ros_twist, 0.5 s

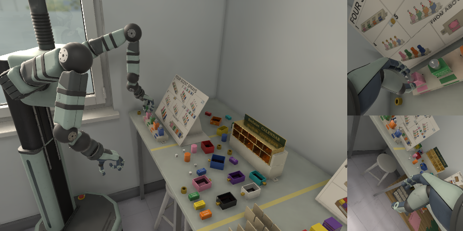R 383 -239 100, 0 -1 -100, 74 68 -1, 48, tips 13 9 105, 20 69 105, 6 70 105, -8 33 55. L 390 349 80, -1 -1 -100, -65 -76 1, 27, tips 13 -19 105, 20 -59 106, 6 -59 105, -9 -34 56. Base. Camera 710 -904 708, -11 88 -46, 99 14 2

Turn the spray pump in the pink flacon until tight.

right_twist: {linear: {x: 0.000, y: -0.001, z: 0.000}, angular: {x: 0.00, y: 0.00, z: 0.00}}
right_gripper: {position: 0.048}
right_thumb: {thumb_x: 0.000, thumb_y: 0.000, thumb_z: 0.000}
right_index: {index_x: 0.000, index_y: 0.000, index_z: 0.000}
right_middle: {middle_x: 0.000, middle_y: 0.000, middle_z: 0.000}
right_ring: {ring_x: 0.000, ring_y: 0.000, ring_z: 0.000}
left_twist: {linear: {x: 0.000, y: -0.002, z: 0.000}, angular: {x: 0.01, y: -0.01, z: 0.96}}
left_gripper: {position: 0.028}
left_thumb: {thumb_x: 0.000, thumb_y: 0.000, thumb_z: 0.000}
left_index: {index_x: 0.000, index_y: 0.000, index_z: 0.000}
left_middle: {middle_x: 0.000, middle_y: 0.000, middle_z: 0.000}
left_ring: {ring_x: 0.000, ring_y: 0.000, ring_z: 0.000}
cmd_vel: {linear: {x: 0.000, y: 0.000}, angular: {z: 0.000}}
